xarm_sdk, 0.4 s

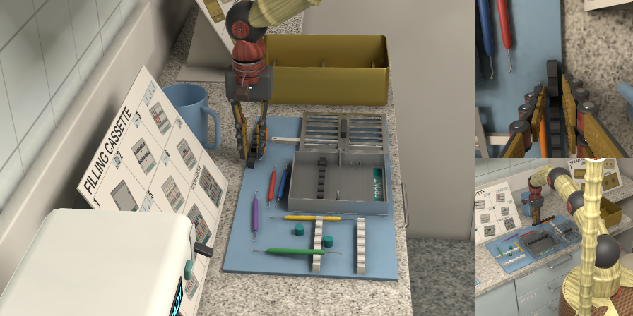R 749 -360 39, -1 0 -100, 97 -26 -1, 21. Camera 934 1060 884, -9 -85 -52, -99 13 -4
arm.set_servo_cartesian([749.2, -359.5, 38.7, -179.6, -0.1, 75.0])
arm.set_gripper_position(132)

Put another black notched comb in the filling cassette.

arm.set_servo_cartesian([748.3, -359.2, 35.6, -179.7, -0.1, 75.0])
arm.set_gripper_position(42)
